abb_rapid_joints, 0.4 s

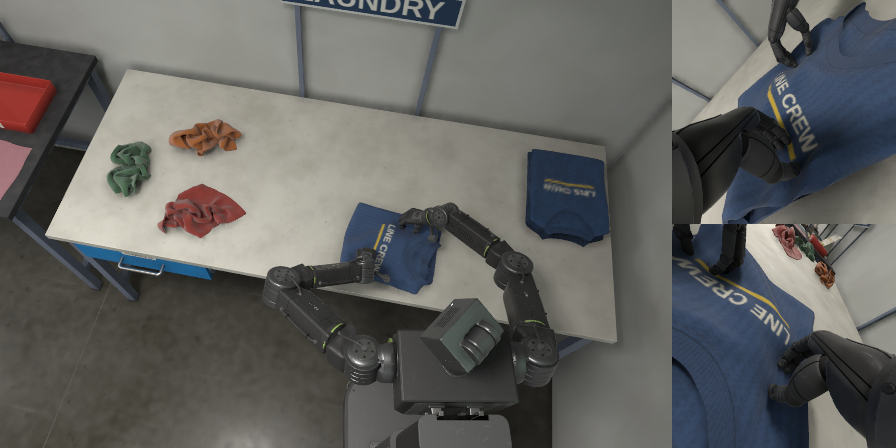R joints 66 11 -86 49 94 -42 -36, 618 9 821, 1 0 -100, 44 90 0, 24, tips 13 22 104, 18 59 105, 4 59 106, -11 59 102, -23 60 92. L joints 74 49 -111 113 24 -53 82, 479 159 819, 0 0 -100, -98 19 0, 25, tips 12 -20 105, 17 -57 105, 3 -58 105, -10 -59 103, -23 -61 92. Torso joints 743. Base. Camera -200 304 2467, 45 -2 -89, 0 -100 2
T_ROB_R: MoveAbsJ [66.4,11.1,-85.8,49.1,94.0,-42.0,-36.4], vmax, fine, tool0;
T_ROB_R: g_MoveTo 24.4;
T_ROB_R: Set_thumb [13.4,21.6,104.1];
T_ROB_R: Set_index [17.6,58.8,105.4];
T_ROB_R: Set_middle [3.5,58.6,105.7];
T_ROB_R: Set_ring [-10.6,58.9,102.2];
T_ROB_R: Set_little [-23.3,60.2,91.7];
T_ROB_L: MoveAbsJ [73.7,49.4,-110.8,113.3,24.2,-52.6,82.4], vmax, fine, tool0;
T_ROB_L: g_MoveTo 25.3;
T_ROB_L: Set_thumb [12.1,-19.6,104.5];
T_ROB_L: Set_index [17.5,-57.4,105.2];
T_ROB_L: Set_middle [3.4,-57.5,104.8];
T_ROB_L: Set_ring [-10.3,-58.6,102.5];
T_ROB_L: Set_little [-23.3,-60.7,91.9];
Set_torso [743.4];
Set_base [0.0,0.0,0.0];

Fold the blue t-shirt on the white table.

T_ROB_R: MoveAbsJ [67.0,25.0,-90.4,66.4,81.7,-36.1,-11.5], vmax, fine, tool0;
T_ROB_R: g_MoveTo 26.3;
T_ROB_R: Set_thumb [12.4,19.6,105.1];
T_ROB_R: Set_index [17.5,58.4,104.6];
T_ROB_R: Set_middle [2.5,58.6,105.7];
T_ROB_R: Set_ring [-10.6,58.1,102.3];
T_ROB_R: Set_little [-23.3,60.4,91.8];
T_ROB_L: MoveAbsJ [76.3,42.4,-112.2,104.8,30.4,-42.3,70.6], vmax, fine, tool0;
T_ROB_L: g_MoveTo 24.8;
T_ROB_L: Set_thumb [13.1,-21.6,104.5];
T_ROB_L: Set_index [17.6,-58.6,105.5];
T_ROB_L: Set_middle [3.4,-58.7,105.5];
T_ROB_L: Set_little [-23.3,-60.6,91.9];
Set_base [-0.1,-0.1,0.0];
